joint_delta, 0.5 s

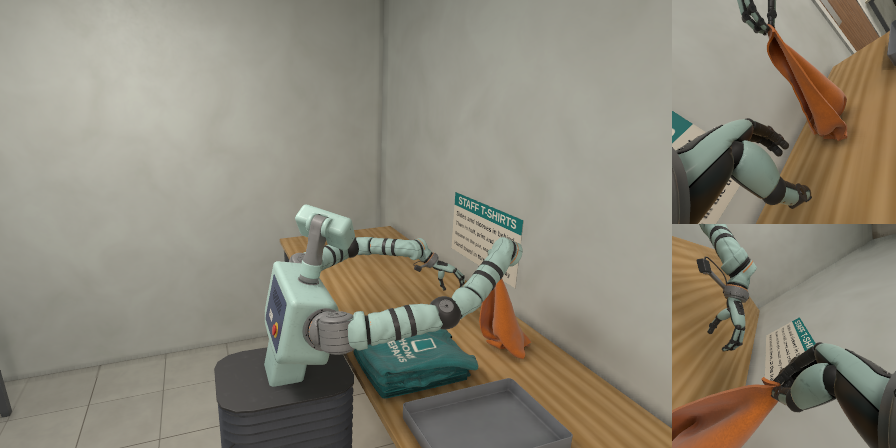R joints 103 37 -38 44 123 -80 -28, 721 -71 325, 33 28 -90, 26 89 37, 0, tips 12 36 103, 17 49 105, 3 50 105. L joints 88 58 -60 88 87 -50 33, 682 121 176, 25 -18 -95, -78 54 -31, 52, tips 13 -7 104, 18 -72 105, 4 -72 105. Torso joints 165. Base. Camera -208 -1281 960, 27 91 -31, 96 -29 -1

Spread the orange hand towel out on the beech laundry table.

R590468514397486500512499t503517493i500486494m500494497 Lt500500500i500500500m500500500
